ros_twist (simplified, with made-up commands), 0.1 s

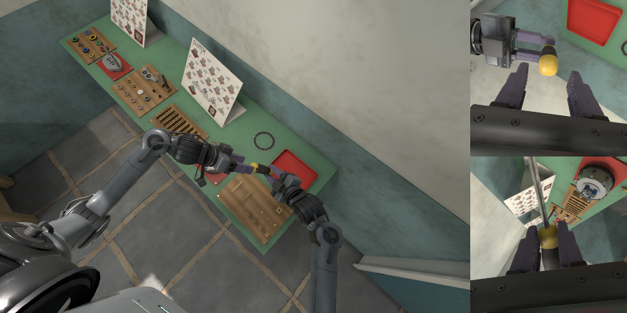R 495 48 1101, 45 72 -54, -79 4 -61, 27. L 443 132 1174, 43 -67 -61, 43 74 -51, 54. Base. Head 31 67. Camera 210 30 1836, 34 20 -92, 52 -86 0

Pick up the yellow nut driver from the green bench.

right_twist: {linear: {x: 0.000, y: 0.000, z: 0.000}, angular: {x: 0.00, y: 0.00, z: 0.00}}
right_gripper: {position: 0.000}
left_twist: {linear: {x: 0.038, y: -0.045, z: -0.039}, angular: {x: 0.00, y: 0.00, z: 0.00}}
left_gripper: {position: 0.054}
cmd_vel: {linear: {x: 0.000, y: 0.000}, angular: {z: 0.00}}
head: {pan: 0.00, tilt: 0.00}
